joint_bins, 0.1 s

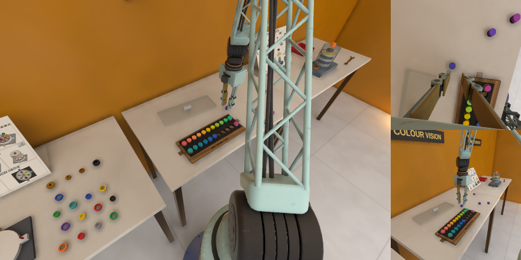R joints 39 46 107 0 28 -130, 607 -470 929, -1 2 -100, -100 0 1, 38. Torso joints 218. Camera 44 165 1645, 53 -38 -76, -58 -81 0

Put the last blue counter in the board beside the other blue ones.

129 131 124 128 130 127 55 128
